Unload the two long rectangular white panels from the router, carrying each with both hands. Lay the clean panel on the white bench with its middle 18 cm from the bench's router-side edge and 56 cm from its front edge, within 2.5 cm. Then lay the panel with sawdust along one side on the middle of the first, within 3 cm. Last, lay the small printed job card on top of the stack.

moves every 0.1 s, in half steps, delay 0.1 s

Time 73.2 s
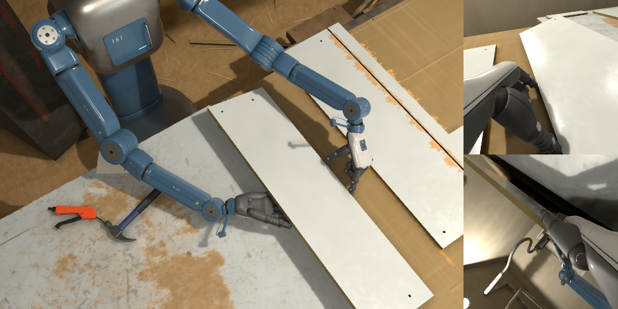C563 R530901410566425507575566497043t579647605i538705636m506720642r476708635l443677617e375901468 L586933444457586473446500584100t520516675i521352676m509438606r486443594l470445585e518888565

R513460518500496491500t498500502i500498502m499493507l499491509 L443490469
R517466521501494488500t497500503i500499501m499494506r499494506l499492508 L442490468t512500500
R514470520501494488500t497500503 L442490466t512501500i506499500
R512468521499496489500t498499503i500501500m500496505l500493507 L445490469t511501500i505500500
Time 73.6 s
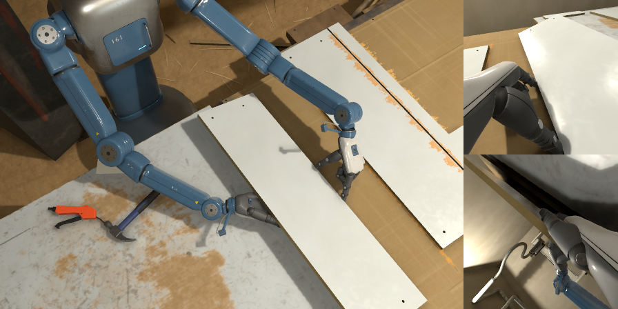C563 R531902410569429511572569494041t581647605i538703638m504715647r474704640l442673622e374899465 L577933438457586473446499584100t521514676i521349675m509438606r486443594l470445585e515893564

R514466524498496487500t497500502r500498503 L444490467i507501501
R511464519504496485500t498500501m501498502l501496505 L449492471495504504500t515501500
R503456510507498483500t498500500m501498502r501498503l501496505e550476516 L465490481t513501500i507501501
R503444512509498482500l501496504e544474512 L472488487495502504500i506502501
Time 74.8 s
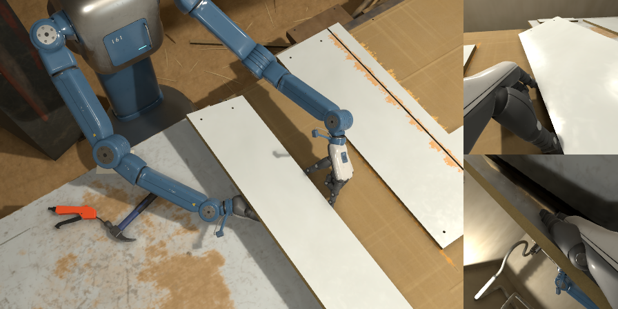C563 R528899408568427510573568495044t578648605i539705635m506721641r475709635l443677618e369898462 L566931431449580468446500584101t523518675i521354677m509438606r486443594l470445585e510897562

R506420517i499497503m499492509r499490511l499493507 L457466480486502522500
R506424517i499497504m498491510r499489511 L461468483484504523500t507495502
R509432518t500500501i499498503m498491510r499490511l499493507 L467478487485504520500i506497500
R511440515508496474500m498491510r499490511l500492507 L474488492
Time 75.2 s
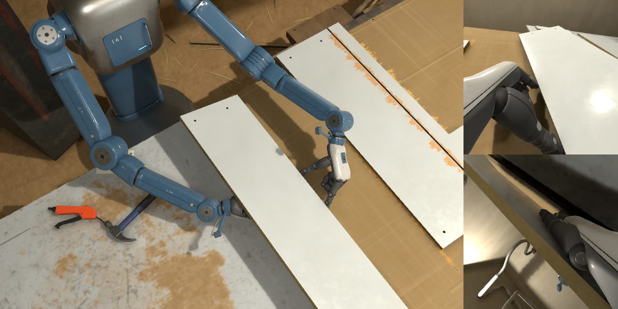C563 R526896408567426510575566495042t579648605i538704636m506719643r475706637l443674621e367899462 L561926428438568461446500584100t524517675i522355677m509438606r486443594l470445585e509898560

R514442515t501499501i499497504 L480492494t506496501i506496499
R513440518507494477500l500494506 Lt505497501i505498500
Rl500495505 L488488497498502501500
Rt500499502m499494506r498494505l500497504 Lt501500500
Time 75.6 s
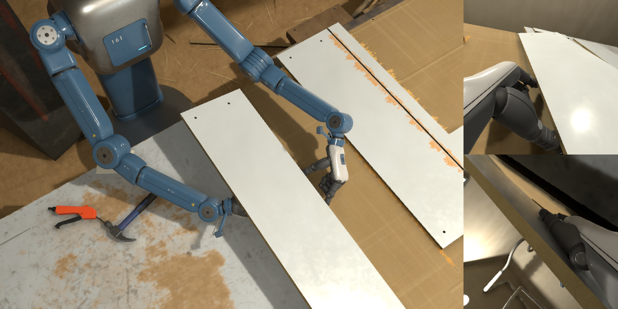C563 R527895408563423508577563496041t580648605i538703638m506716646r475703641l443669625e370899463 L560926427436565459446499584096t528513676i523353677m509438606r486443594l470445585e508899560

R505450511r498495505l500498502 Lt499501500i503497500
Rm499495505r499496504l500499501 L488490499t498502499i502498499
Rt498499502l501500500 Lt498502499
Rm499495505r499497503l500501500 L489490501t498502499i501499500
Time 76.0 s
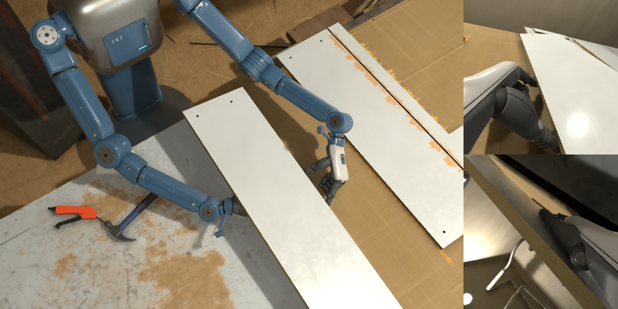C563 R527895408562422507578562497041t580648605i538703638m506716646r475703641l443670625e370900464 L559926427435564459446499584098t524514676i524351676m509438606r486443594l470445585e508899559

Ri500498502m499495504r499497503l500501499
Rt502498502r499497503l500502498 Lt499501499
Rt501499502 Li501503501
Rm499495506l500501499 Lt501501499i501503501
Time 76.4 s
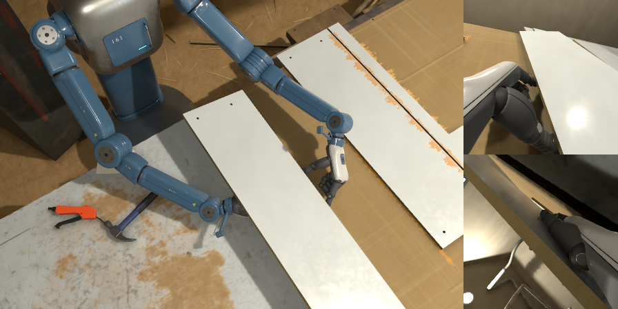C563 R527895408562422507579562498041t577648606i538704637m506717644r475705638l444674622e371900464 L559926427435564459446499584101t521515675i522349675m509438606r486443594l470445585e508899559

Rt502499501m499496506 Lt502500500
Rm499495506 Lt503498501i502502501
Rt503498501m500494507l500499501 Lt504496502
Rt501499501r501495506 Lt505495502
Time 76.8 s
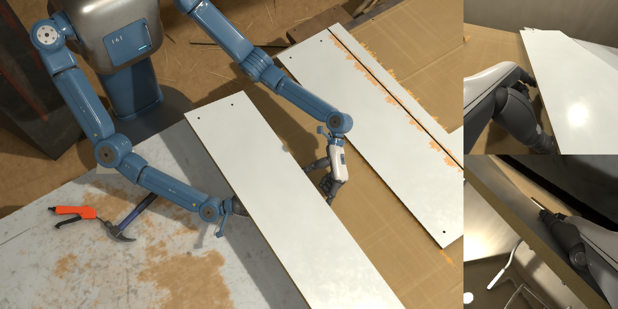C563 R527895408562422507579562499042t579648606i538704637m505718644r474706637l444675620e371900464 L560926427435564459446500584099t519515674i521350676m509438606r486443594l470445585e508899559

Rt503498501i500497504l499499501 Li502503501
Rt502499501 Lt504498500
Rm499493507 Lt504500500i502503501
Lt504500500i502503501
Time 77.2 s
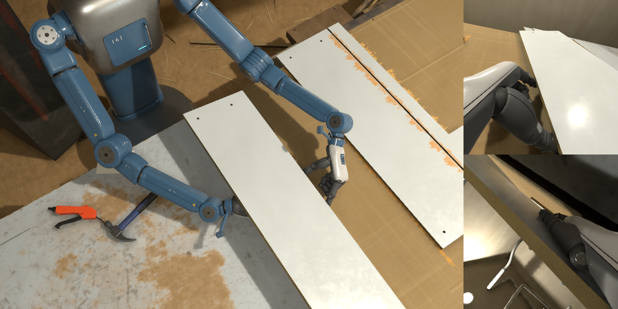C563 R527895408562422507578562499043t580647606i538704637m506718644r475706638l443675621e371900464 L559926427435564459446499584094t521511676i521352676m509438606r486443594l470445585e508899559

Rt503498501r501494506 Lt505499501i502504502
Rt501499501i500497503m500493508 Li503505502
Rt500499501 Lt505499500i503507502
Rt499499501i500497503 Lt504500500
Rt499499501r500495506 Li502505501
